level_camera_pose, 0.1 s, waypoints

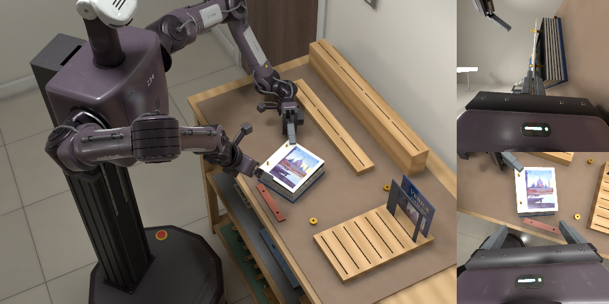R -11 1345 1138, 44 83 35, 72 -9 -68, 110. L 113 1425 1307, 4 9 -100, -1 100 8, 2. Base. Camera 1498, -4 74 67, 100 6 0
R497836535544583535572491432110 L528856577504509400499600508002 B500500500

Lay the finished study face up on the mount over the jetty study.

R497836535543583535572492431110 L528856577504508400500600508012
